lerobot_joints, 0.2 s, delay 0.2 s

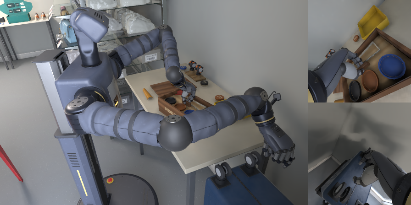R joints 98 30 -99 67 -119 88 -89, 700 -280 147, 0 0 -100, 60 -80 0, 30, tips 15 16 124, 15 78 126, 6 44 74, -10 40 66, -22 39 60. L joints 109 35 -116 126 70 -97 119, 446 186 91, -13 15 -98, -83 -55 3, 7, tips 15 -36 124, 24 -58 124, 7 -57 125, -10 -43 56, -22 -42 51. Torso joints 631. Base. Camera 352 -819 727, -7 84 -53, 100 4 -6
{"right_j1.pos": 97.7, "right_j2.pos": 30.0, "right_j3.pos": -98.6, "right_j4.pos": 66.8, "right_j5.pos": -119.1, "right_j6.pos": 88.4, "right_j7.pos": -89.2, "right_grip.pos": 31, "right_thumb_x.pos": 14.9, "right_thumb_y.pos": 15.9, "right_thumb_z.pos": 124.3, "right_index_x.pos": 15.3, "right_index_y.pos": 78.0, "right_index_z.pos": 125.7, "right_middle_x.pos": 6.1, "right_middle_y.pos": 43.7, "right_middle_z.pos": 74.1, "right_ring_x.pos": -9.9, "right_ring_y.pos": 39.9, "right_ring_z.pos": 66.0, "right_little_x.pos": -21.5, "right_little_y.pos": 38.7, "right_little_z.pos": 59.9, "left_j1.pos": 109.3, "left_j2.pos": 35.0, "left_j3.pos": -115.7, "left_j4.pos": 125.6, "left_j5.pos": 69.7, "left_j6.pos": -96.9, "left_j7.pos": 118.8, "left_grip.pos": 7, "left_thumb_x.pos": 14.8, "left_thumb_y.pos": -35.7, "left_thumb_z.pos": 123.8, "left_index_x.pos": 23.7, "left_index_y.pos": -58.5, "left_index_z.pos": 124.5, "left_middle_x.pos": 7.3, "left_middle_y.pos": -57.0, "left_middle_z.pos": 125.3, "left_ring_x.pos": -10.5, "left_ring_y.pos": -42.7, "left_ring_z.pos": 56.1, "left_little_x.pos": -22.3, "left_little_y.pos": -42.2, "left_little_z.pos": 50.9, "t1.pos": 630.9, "forward.pos": 0.0, "left.pos": 0.0, "turn_left.pos": 0.0}

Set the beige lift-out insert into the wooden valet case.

{"right_j1.pos": 97.8, "right_j2.pos": 30.0, "right_j3.pos": -98.6, "right_j4.pos": 66.8, "right_j5.pos": -119.1, "right_j6.pos": 88.5, "right_j7.pos": -89.2, "right_grip.pos": 32, "right_thumb_x.pos": 15.0, "right_thumb_y.pos": 16.3, "right_thumb_z.pos": 124.3, "right_index_x.pos": 15.3, "right_index_y.pos": 78.0, "right_index_z.pos": 125.7, "right_middle_x.pos": 6.1, "right_middle_y.pos": 43.8, "right_middle_z.pos": 74.2, "right_ring_x.pos": -9.9, "right_ring_y.pos": 40.0, "right_ring_z.pos": 66.1, "right_little_x.pos": -21.3, "right_little_y.pos": 38.7, "right_little_z.pos": 59.9, "left_j1.pos": 109.2, "left_j2.pos": 34.6, "left_j3.pos": -117.0, "left_j4.pos": 125.5, "left_j5.pos": 69.1, "left_j6.pos": -95.8, "left_j7.pos": 119.5, "left_grip.pos": 0, "left_thumb_x.pos": 13.6, "left_thumb_y.pos": -52.8, "left_thumb_z.pos": 117.1, "left_index_x.pos": 22.7, "left_index_y.pos": -52.9, "left_index_z.pos": 122.6, "left_middle_x.pos": 6.0, "left_middle_y.pos": -46.8, "left_middle_z.pos": 120.2, "left_ring_x.pos": -10.7, "left_ring_y.pos": -42.8, "left_ring_z.pos": 56.1, "left_little_x.pos": -21.9, "left_little_y.pos": -42.2, "left_little_z.pos": 50.7, "t1.pos": 630.5, "forward.pos": 0.0, "left.pos": 0.0, "turn_left.pos": 0.0}
